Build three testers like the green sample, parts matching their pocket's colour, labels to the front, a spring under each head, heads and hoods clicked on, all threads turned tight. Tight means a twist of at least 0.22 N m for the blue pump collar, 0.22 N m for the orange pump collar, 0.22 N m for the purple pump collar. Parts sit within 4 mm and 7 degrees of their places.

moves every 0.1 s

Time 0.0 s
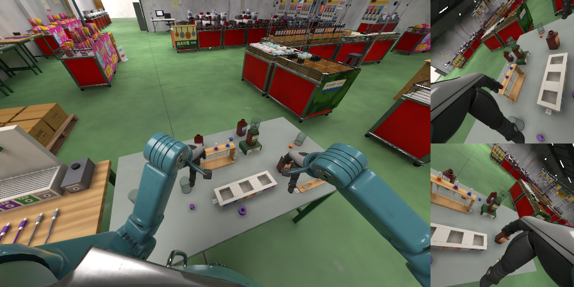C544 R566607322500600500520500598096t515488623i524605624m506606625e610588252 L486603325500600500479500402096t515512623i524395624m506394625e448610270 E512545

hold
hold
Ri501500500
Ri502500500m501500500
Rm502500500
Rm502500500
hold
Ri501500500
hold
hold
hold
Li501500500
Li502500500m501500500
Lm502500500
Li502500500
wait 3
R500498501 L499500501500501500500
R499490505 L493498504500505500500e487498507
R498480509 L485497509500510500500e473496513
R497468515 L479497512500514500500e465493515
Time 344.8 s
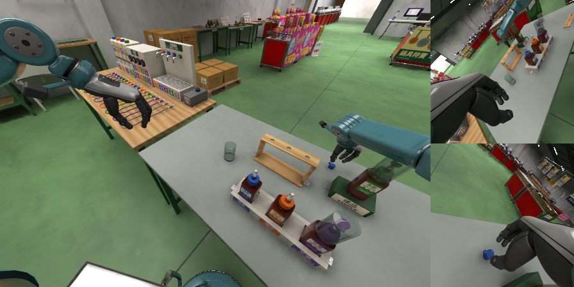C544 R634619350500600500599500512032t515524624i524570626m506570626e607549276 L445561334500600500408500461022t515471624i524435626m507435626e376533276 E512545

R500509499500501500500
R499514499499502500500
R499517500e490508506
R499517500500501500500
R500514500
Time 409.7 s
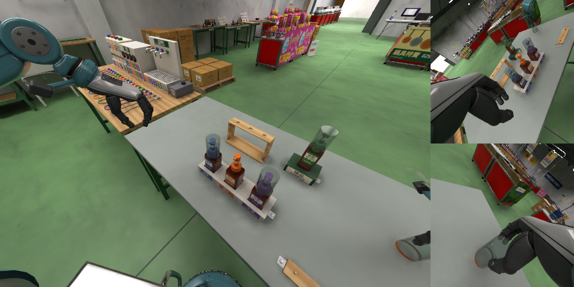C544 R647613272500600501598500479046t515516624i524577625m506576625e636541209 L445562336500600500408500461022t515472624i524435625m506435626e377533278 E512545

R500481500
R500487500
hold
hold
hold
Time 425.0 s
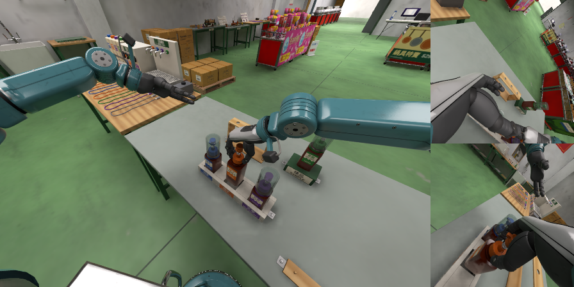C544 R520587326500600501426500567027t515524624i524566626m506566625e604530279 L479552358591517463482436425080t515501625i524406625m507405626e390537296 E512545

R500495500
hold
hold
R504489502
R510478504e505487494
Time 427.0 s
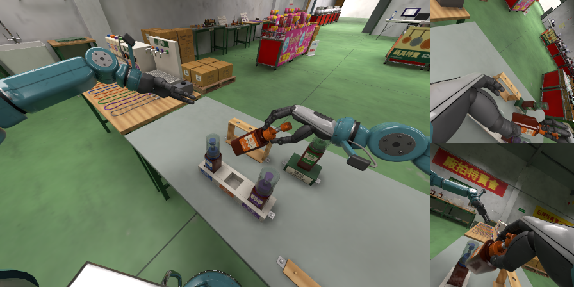C544 R542564328434570526461438568027t515524624i525566626m506566625e630546247 L479552358591517463482436425080t515501625i524406625m507405626e390537296 E512545

R511498499504502518500
R511499500504502518500
R511500500504502519500
R511501499504502519500
R511502499504502519500 L501500499t500499500i500501500m500501500
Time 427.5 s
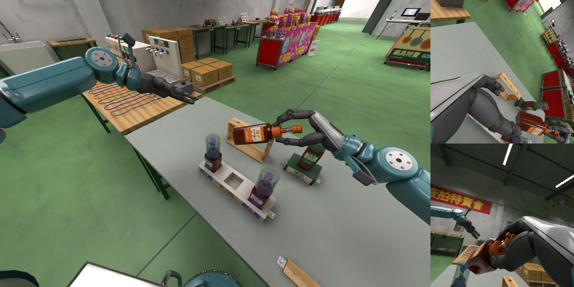C544 R547563328416542533487424564027t515524624i525565626m506566625e626572237 L479552358591517463482436425080t515501625i524406625m507405626e390537296 E512545

R511502499504502519500 L509502496t500497500i500502500
R511504500504501519500e462553487 L519505492t500499500i500501500
R511506500504501519500e455551489 L530508488t500497500i500502500m500501499
R510508500503501518500e452545491 L536510486t500501500i499500500
R508510500503501518500e451538494 L538510485e511496509
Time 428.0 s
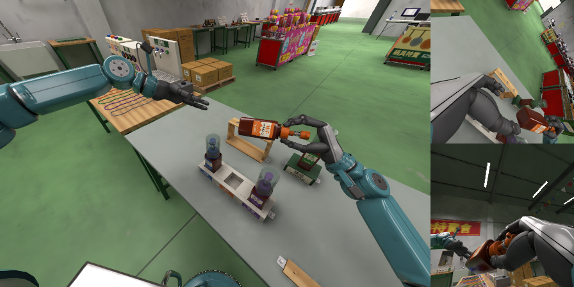C544 R552564328408512537513421560027t515524624i525565626m506566625e605599231 L490555353591517463482436425076t515498625i524408625m507407625e393537298 E512545

R505512500504500519500e449532497 L538510485i500499500e513495510
R502512500504500518500e449525500 L538510485e515495511
R500511500503500516500e454518501 L536510485
R500507500501500510500e472510501 L530508487
L522505491
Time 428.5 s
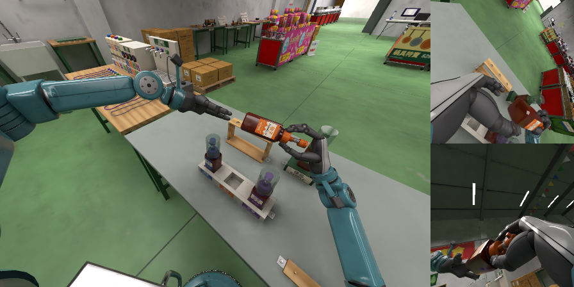C544 R554569328409483537536425555027t515524624i525565626m506566625e582611230 L510560346591517463482436425078t515500625i524407625m507407625e401534304 E512545

L512503495
hold
hold
hold
hold
L505502500500501499500
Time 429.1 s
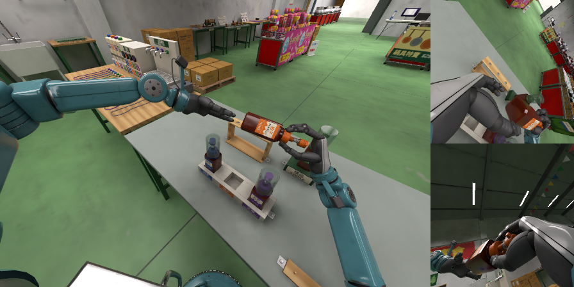C544 R554568328409483537536425556027t515524624i525565626m506566625e582611230 L513561344591517463482436425078t515500625i524407625m507407625e402534305 E512545

L511504499500502499500
L517505497500502499500
R500500500 L521505494500502499500
L521504493
L519503493
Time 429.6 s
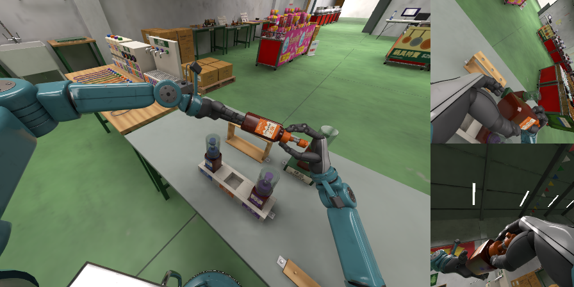C544 R554568328409483537536425556027t515524624i525565626m506566625e582611230 L523563342590516460479436426078t515500625i524407625m507407625e408535309 E512545

L514502494
L508502496
L503501498
hold
hold
Lt500498500i500503500m500503501
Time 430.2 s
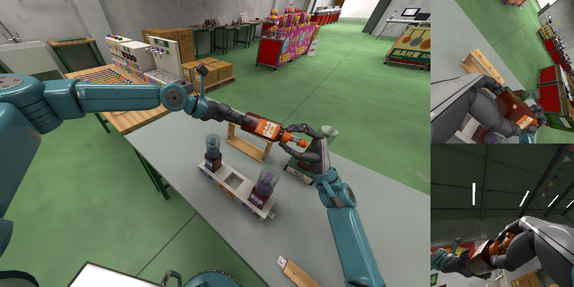C544 R554568328409483537536425556027t515524624i525565626m506566625e582611230 L526564340591516461479436426078t515500625i524407625m507407625e411533310 E512545

Lt500496500i500505500m500506501
Lm500505500
Lt500496500i500505500m500505500
Lt500496500i500505500m500505500
Lt500496500i500505500m500505500
Lt500496500i500505500m500505500
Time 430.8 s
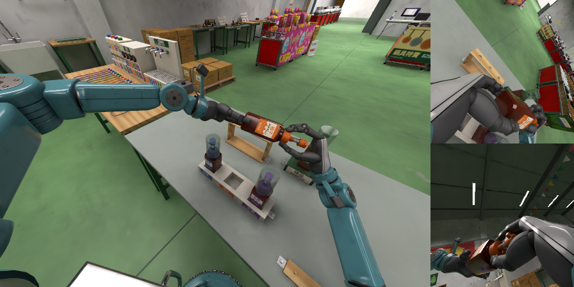C544 R554568328409483537536425556027t515524624i525565626m506566625e582611230 L526564340591516461479436426064t515494625i524415625m506415625e411533310 E512545

Lt500496500i500505500m500505500
Lt500496500i500505500m500505500
Lt500496500i500505500m500505500
Lt500496500i500505500m500505500
Lt500495500i500502500m500502500
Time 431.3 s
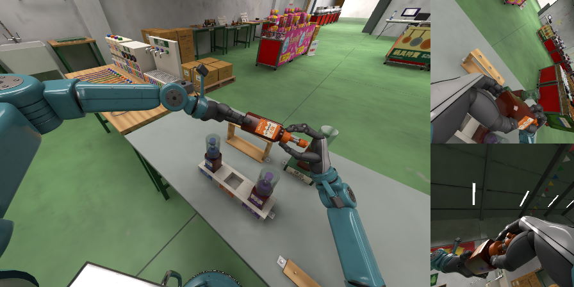C544 R554568328409483537536425556027t515524624i525565626m506566625e582611230 L526564340591516461479436426053t515490625i524422626m506422626e411533310 E512545

Lt501482498i499507499m500507498
Lt502470495i499513498m499513496
Lt502467493i499516497m499516495
Lt502466492i499518497m499518495
Rt504527491i497485495m500490497 Lt502466492
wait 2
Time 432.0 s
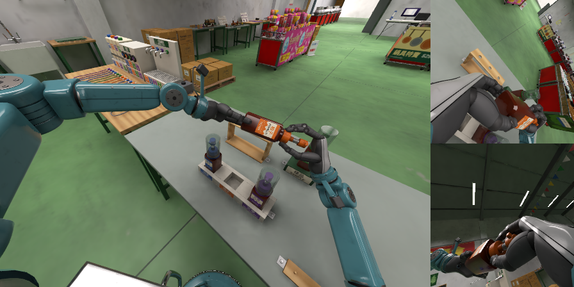C544 R554568328409483537536425556027t515524624i524566626m506566625e582611230 L526564340591516461479436426050t515488625i524423626m506423625e411533310 E512545

Rt503521494i498488496m500492497
Rt501507499i499496499m500497499
Rt500499500i500501500m500501500
Rt500499500m500501500
Rt500499500i500502500m500502500
Rt500498500i500502500m500502500
Rt500495500i500507500m500506500
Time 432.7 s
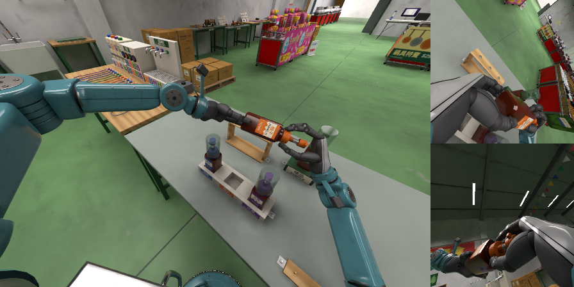C544 R554568328409483537536425556034t514520625i524569626m506569626e582611230 L526564340591516461479436426050t515487625i524423626m506423625e411533310 E512545

Rt501490500i500512500m500511500
Rt501489500m500510500
Rt501494500
Rt500500499
Rt500503500
L499499501
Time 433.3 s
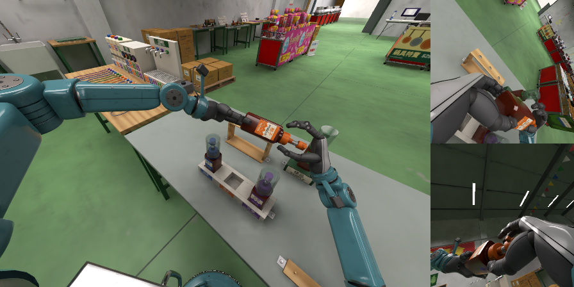C544 R554568328409483537536425556053t515513624i524580626m506580626e582611230 L526564340590516461479436426050t515487625i524423626m506423625e411533310 E512545

L492498504
L482497508
L474496511
L471495513e483506491
L470495514e484505491
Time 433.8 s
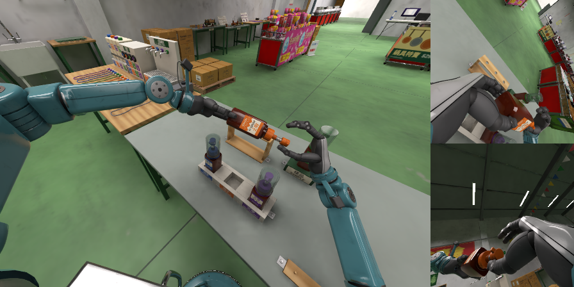C544 R554568328409483537536425556052t515513625i524580626m506580626e582611230 L514562346591516461479436426050t515488625i524423626m506423625e405536307 E512545

L471494511e484505490
L470493502e481503487
R500499499500500499500 L469491491e477500483
R503492497499500493500 L467490479e472498477
R507485496497500487500 L466489471499501500500e468497471
